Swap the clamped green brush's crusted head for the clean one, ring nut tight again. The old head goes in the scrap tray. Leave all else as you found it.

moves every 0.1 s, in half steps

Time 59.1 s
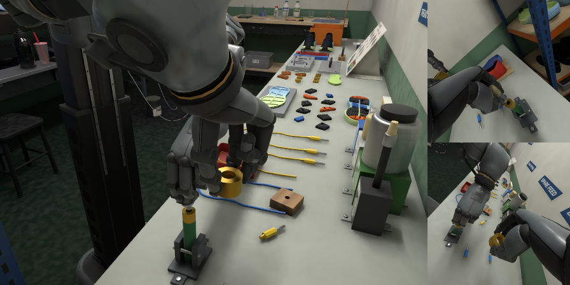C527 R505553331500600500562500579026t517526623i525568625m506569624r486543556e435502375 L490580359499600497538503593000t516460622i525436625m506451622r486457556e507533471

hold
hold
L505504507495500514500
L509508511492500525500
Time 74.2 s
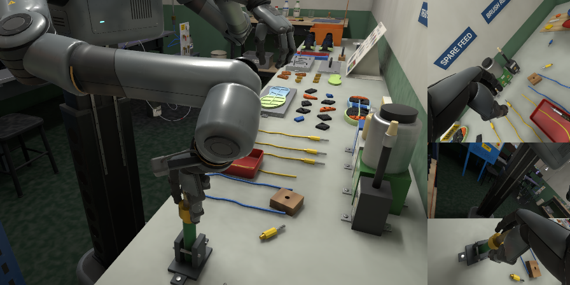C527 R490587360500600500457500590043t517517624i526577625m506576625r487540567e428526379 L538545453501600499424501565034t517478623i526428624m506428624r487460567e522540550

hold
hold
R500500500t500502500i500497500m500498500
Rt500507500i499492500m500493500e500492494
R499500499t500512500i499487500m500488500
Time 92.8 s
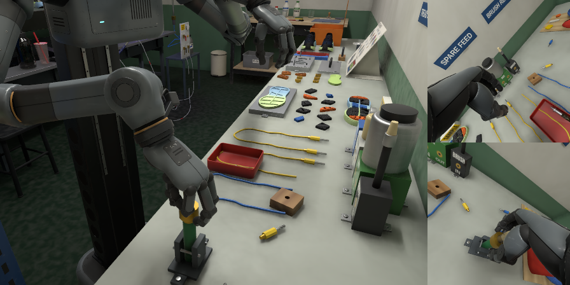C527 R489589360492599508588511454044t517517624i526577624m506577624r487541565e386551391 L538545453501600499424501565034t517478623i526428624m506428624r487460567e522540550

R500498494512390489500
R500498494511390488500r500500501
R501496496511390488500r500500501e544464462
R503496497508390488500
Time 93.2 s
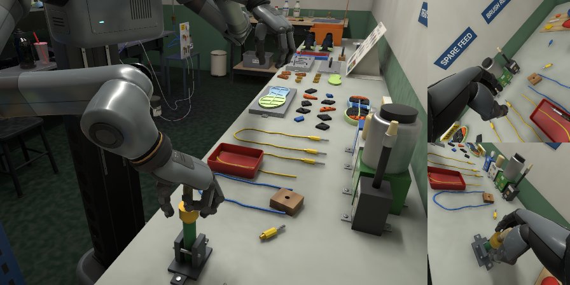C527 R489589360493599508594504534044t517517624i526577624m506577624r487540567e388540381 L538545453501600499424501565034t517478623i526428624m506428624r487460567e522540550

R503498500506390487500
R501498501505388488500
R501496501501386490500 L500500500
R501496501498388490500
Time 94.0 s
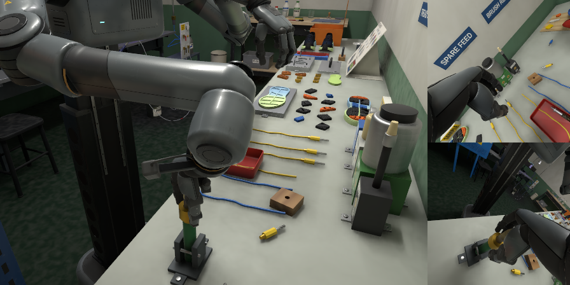C527 R490588360501600500461500592044t517517624i526577624m506577624r487540567e426525377 L538546453501600499424501565034t517478623i526428624m506428624r487460567e522540550

hold
hold
hold
R500500500500500500500
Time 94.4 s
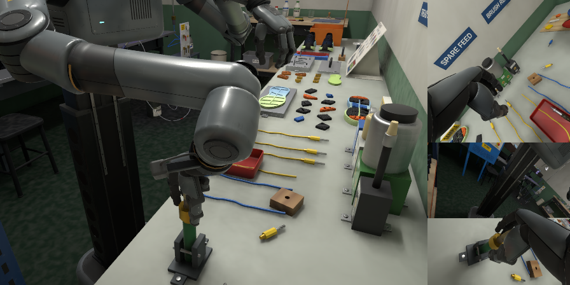C527 R490588360500600500457500590044t517517624i526577624m506577624r487540567e428524377 L538545453501600499424501565034t517478623i526428624m506428624r487460567e522540550

hold
Re503514508
hold
Re502512507
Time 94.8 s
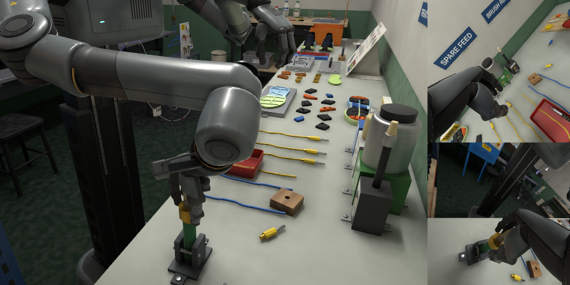C527 R490588360500600500457500590044t517517624i526577624m506577624r487540567e428526379 L538545453501600499424501565034t517478623i526428624m506428624r487460567e522540550

hold
hold
R501500501
R500500500
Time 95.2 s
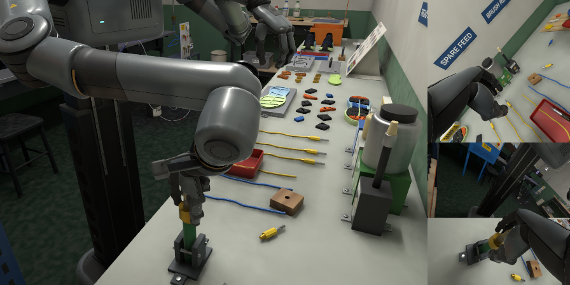C527 R490588360500600500457500590044t517517624i526577624m506577624r487540567e428526379 L538545453501600499424501565034t517478623i526428624m506428624r487460567e522540550

Rt500502500i500499500m500499500
Rt500507500i499493500m500493500
Rt500512500i499489500m500488500
Rt500511500i499489500m500488500
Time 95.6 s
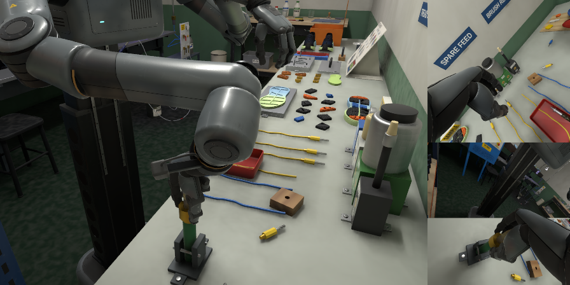C527 R490588360500600500457500590030t517523624i526570625m506570625r487540567e428526379 L538545453501600499424501565034t517478623i526428624m506428624r487460567e522540550

R500500500500502500500t500500499i500501500m500501500
R500500500500512500500t501511497i500496499m500496498r500500498
R501500499500526500500t503525492i499490497m500490495r500500497e484500491
R500500500500554500500t504534487i499484495m500484493
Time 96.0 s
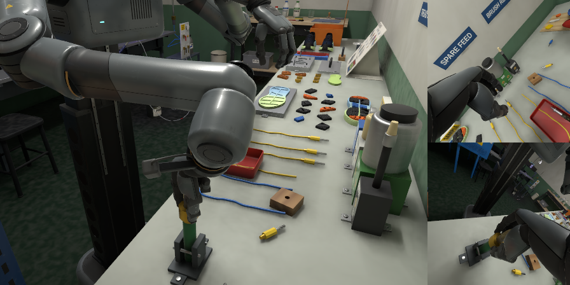C527 R490588359500600500471500596028t517525623i526570625m506570624r487540565e426527378 L538546453501600499424501565034t517478623i526428624m506428624r487460567e522540550

R499500501500584500500t504532488r500500497
R499500501500598500500t504533487i499482494m500482493r500500497
R499500501499602499500i499483495
R500500503499602499500r500500497
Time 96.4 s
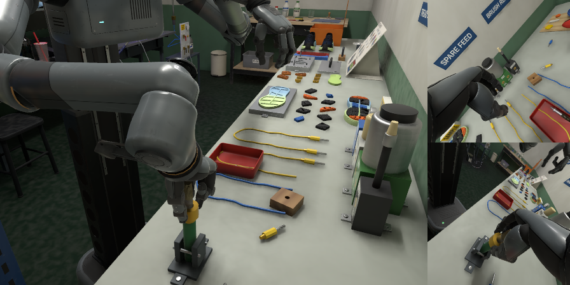C527 R490588360500600499542501591027t516526623i526569624m506569624r487540561e408533376 L538545453501600499424501565034t517478623i526428624m506428624r487460567e522540550

R501502501500602500500e396522509
R500502500500604500500
R500502500499604499500r500501497
R500502500499602499500
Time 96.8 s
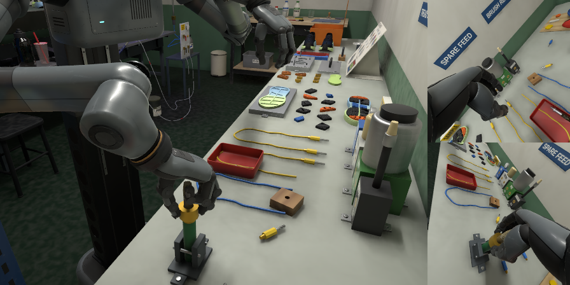C527 R489588360499600499590501544027t516526623i526569624m506569624r487541559e387537379 L538545453501600499424501565034t517478623i526428624m506428624r487460567e522540550

R499502499500602500500e444534539
R500502500500602500500
R500502500499604499500r500501499
R500502500497604500500
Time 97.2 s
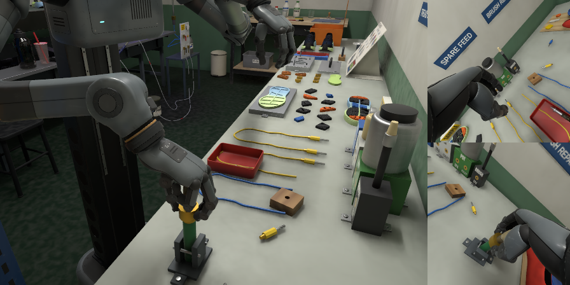C527 R489588360500600500592500460027t516526623i526569624m506570624r487542557e379546389 L538545453501600499424501565034t517478623i526428624m506428624r487460567e522540550

R500502500499604501500
R500502500499600501500
R501500499499596501500
R501500499499590501500
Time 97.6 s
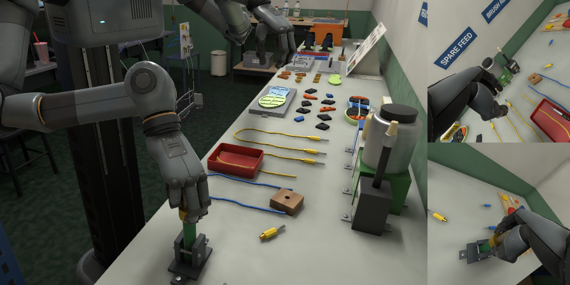C527 R490588360500600501549500413027t515526623i526569624m506570624r486542556e390558400 L538546453501600499424501565034t517478623i526428624m506428624r487460567e522540550

R499500499499582501500
R499498499499572501500
R499498499499564501500
R499498499499554501500t509533487r500501500
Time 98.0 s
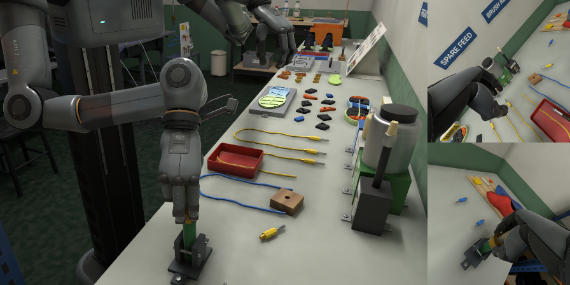C527 R490589360500600500490500400026t512526622i525568624m506570624r486542556e405562407 L538546453501600499424501565034t517478623i526428624m506428624r487460567e522540550

R497498500499542501500
R496498499499526501500
hold
Rt512533487
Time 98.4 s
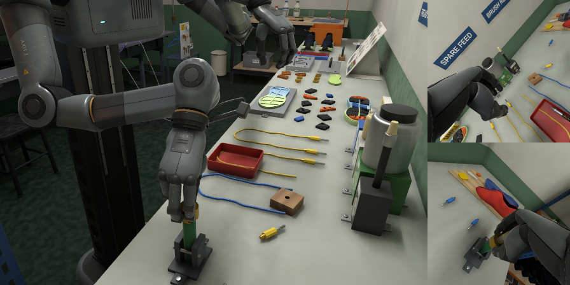C527 R490589360500600499475499403026t512526623i525568624m506570624r486543556e411562409 L538546453501600499424501565034t517478623i526428624m506428624r487460567e522540550

hold
Rt511528491i499486496m500484494
Rt504512497i499494499m500493498
Rt499500500i500501500m500501500
Rt499499500i500501500
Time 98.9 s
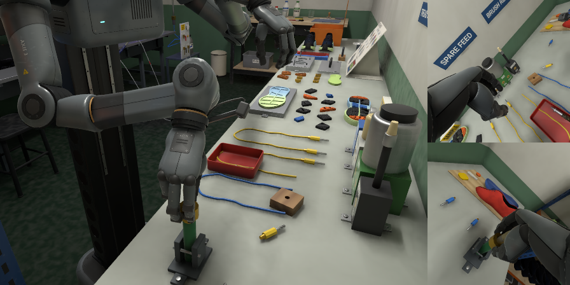C527 R490588360500600499475499403028t513525623i526569624m506570624r486543556e411562409 L538546453501600499424501565034t517478623i526428624m506428624r487460567e522540550

Rt499499500i500502500m500502500
Rt499499499i500502500m500503500
R501498501t500497499i500504500m500505500
R501480501501492499500t502489500i501510500m500510500r500498504
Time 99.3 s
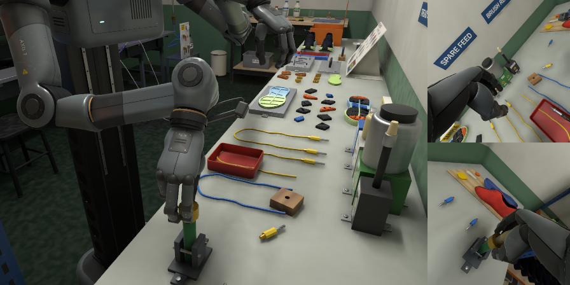C527 R489588360500600499474499403034t512522623i526572624m506573624r486543556e411562409 L538545453501600499424501565034t517478623i526428624m506428624r487460567e522540550

R501456501501482499500t504485500i501514500m500514500r500499505e489492479 L501500501
R500428500500470500500t503488501i501510500m500510500r500499505
R500404500500460500500t502494501m500504500r500499506
R489404501501458501500t501499501
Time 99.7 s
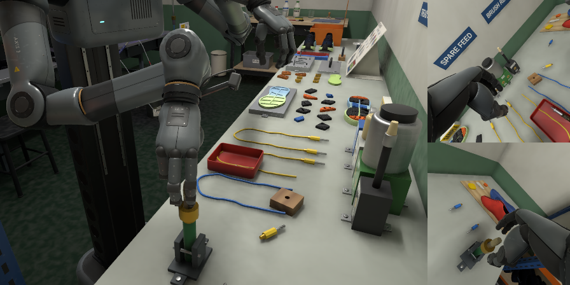C527 R490577360500600500491500400060t515509623i527585625m506585624r487542561e408559404 L538546453501600499424501565034t517478623i526428624m506428624r487460567e522540550

R472416502501464501500r500499504
R445430502500468500500
R422440503500468500500t501500500
R424454504500474500500e433498494 L496498499
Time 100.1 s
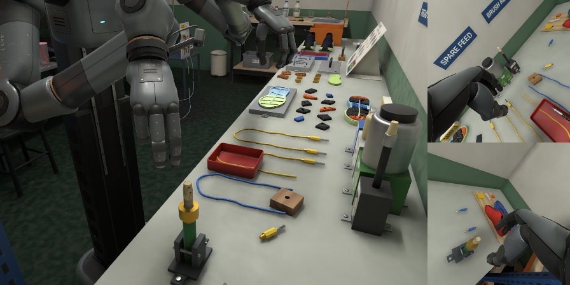C527 R479558360500600499522499402060t516509624i527585625m506585624r487540566e398558400 L538546453501600499424501565034t517478623i526428624m506428624r487460567e521540550

R442466502503482500500e450496496
R470480500501490501500
R492494501
hold
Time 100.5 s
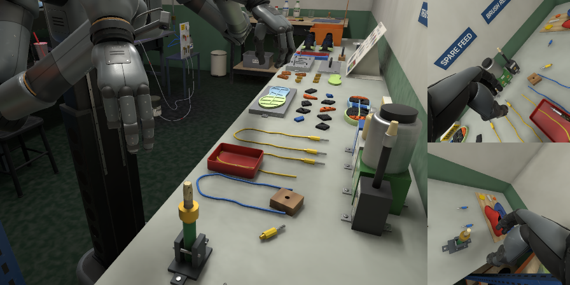C527 R470553361500600500530500405060t517508624i527585625m506585624r487540566e391558400 L538545453501600499424501565034t517478623i526428624m506428624r487460567e522540550

R503500500
hold
hold
L500500500
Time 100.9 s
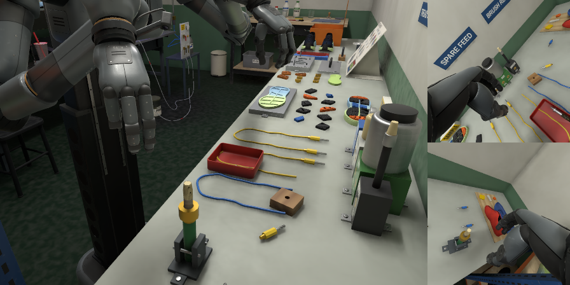C527 R471553361500600500530500405060t517508624i527585625m506585624r487540566e392558400 L538545453501600499424501565034t517478623i526428624m506428624r487460567e522540550

R500500500
hold
hold
hold
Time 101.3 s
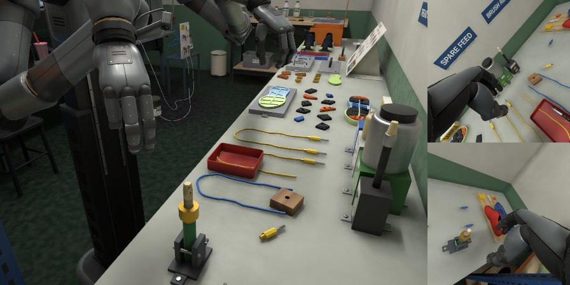C527 R471553361500600500530500405060t517508624i527585625m506585624r487540566e392558400 L538546453501600499424501565034t517478623i526428624m506428624r487460567e522540550

hold
hold
hold
hold
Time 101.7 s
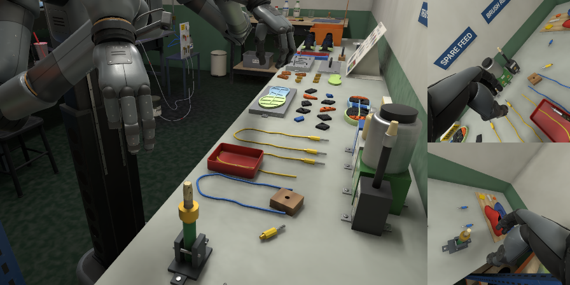C527 R471553361500600500530500405060t517508624i527585625m506585624r487540566e392558400 L538545453501600499424501565034t517478623i526428624m506428624r487460567e522540550

hold
hold
hold
hold
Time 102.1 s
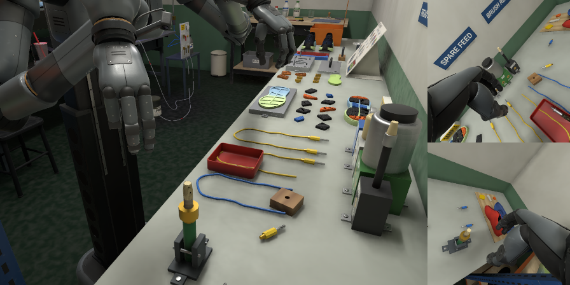C527 R471553361500600500530500405060t517508624i527585625m506585624r487540566e392558400 L538546453501600499424501565034t517478623i526428624m506428624r487460567e522540550

done
